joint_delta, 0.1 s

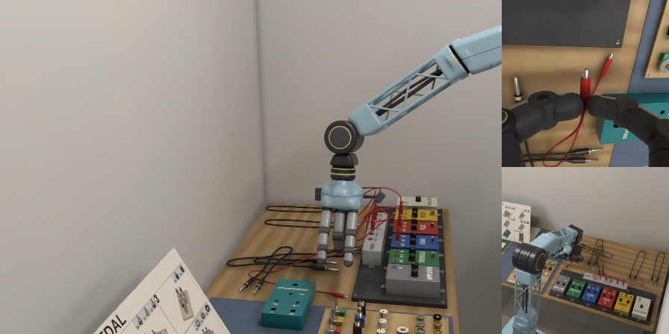R joints 3 19 10 106 10 54 -100, 661 115 97, 0 20 -98, -18 96 20, 3, tips 0 -15 158, 30 110 168, 0 12 160, -30 110 168. Torso joints 320. Base. Camera 241 1500 722, 41 -87 -27, -91 -41 -5

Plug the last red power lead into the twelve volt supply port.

R526461492531502442472497t500502498i500499500m500498499r500500500 B500500500
